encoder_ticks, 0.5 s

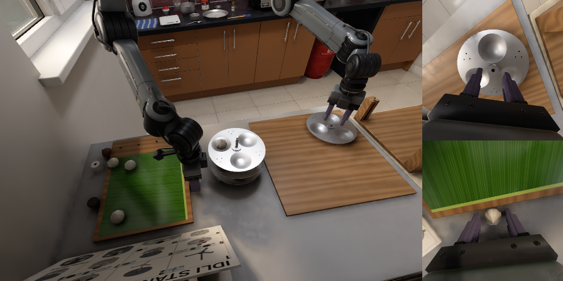R joints 7 10 -25 66 -30 -65 -35, 395 -159 20, 0 0 -100, -100 5 0, 54. L joints -16 3 26 89 -37 -73 -35, 284 391 62, 0 0 -100, 72 70 0, 45. Torso joints 720. Base. Camera 755 -148 587, -67 10 -74, 20 98 -5
2131,2162,1761,2797,1710,1303,1644,54,1866,2087,2344,3064,1633,1217,1650,45,720,0,0,2048

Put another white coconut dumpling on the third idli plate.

2129,2163,1761,2798,1710,1305,1644,31,1866,2087,2344,3063,1632,1217,1650,45,720,0,0,2048
